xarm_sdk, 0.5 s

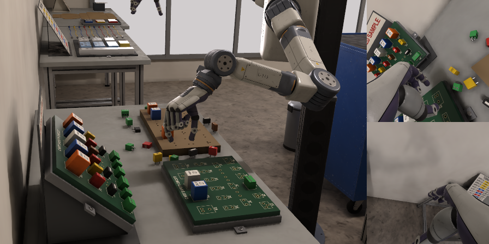R 614 -64 327, 0 0 -100, 100 0 0, 96, tips 15 -12 123, 21 106 124, 4 106 125, -13 107 122, -28 104 102. L 327 702 98, -8 17 -98, -91 -42 0, 26, tips 15 -18 125, 15 -75 126, 6 -43 74, -10 -40 66, -22 -39 60. Base. Camera 149 1815 554, 14 -93 -35, -99 -17 4
right.set_servo_cartesian([613.6, -63.9, 327.3, -179.9, 0.0, 89.9])
right.set_gripper_position(850)
right.move_thumb(14.9, -12.0, 123.1)
right.move_index(21.1, 105.6, 124.2)
right.move_middle(3.9, 106.3, 125.3)
right.move_ring(-12.5, 106.7, 121.6)
right.move_little(-28.1, 104.4, 102.2)
left.set_servo_cartesian([327.1, 701.8, 98.1, -179.8, 11.0, -64.9])
left.set_gripper_position(228)
left.move_thumb(14.7, -18.2, 124.7)
left.move_index(15.0, -74.7, 125.6)
left.move_middle(6.2, -43.3, 74.1)
left.move_ring(-10.0, -40.4, 66.0)
left.move_little(-21.5, -38.8, 59.6)
base.move(0.0, 0.0, 0.0)

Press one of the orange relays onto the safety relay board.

right.set_servo_cartesian([613.7, -63.9, 327.1, -180.0, 0.0, 90.0])
left.set_servo_cartesian([378.7, 579.7, 96.4, -179.8, 17.1, -65.3])
left.set_gripper_position(227)
left.move_thumb(14.5, -18.4, 124.7)
left.move_index(14.9, -74.5, 125.6)
left.move_middle(6.2, -43.1, 73.8)
left.move_ring(-10.1, -40.0, 65.6)
left.move_little(-21.3, -38.8, 59.6)
base.move(0.1, -0.1, 0.0)
